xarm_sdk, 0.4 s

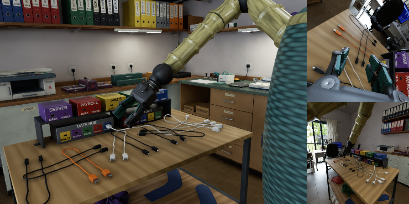R 699 -84 143, 36 66 -66, 92 -13 38, 58. Base. Camera 132 565 398, 54 -81 -23, -84 -55 -2
arm.set_servo_cartesian([698.5, -84.3, 143.0, 150.0, -40.5, 102.8])
arm.set_gripper_position(440)
base.move(0.0, 0.0, 0.0)

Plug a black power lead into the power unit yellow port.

arm.set_servo_cartesian([650.6, -139.9, 111.5, 154.4, -26.8, 122.1])
